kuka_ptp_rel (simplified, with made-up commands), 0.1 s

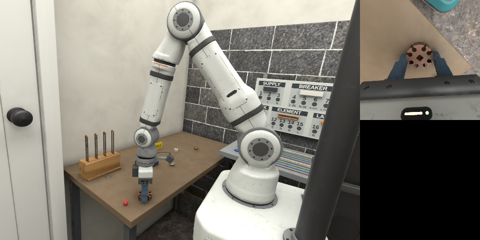R joints -11 32 137 2 11 -28, 406 71 17, -1 0 -100, -61 79 1, 51. Torso joints 449. Base. Camera 42 585 450, 42 -88 -23, -89 -45 9

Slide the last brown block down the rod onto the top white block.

PTP_REL {A1 0.08, A2 -1.61, A3 0.17, A4 -0.18, A5 1.42, A6 0.10}
GRIP(40.6)
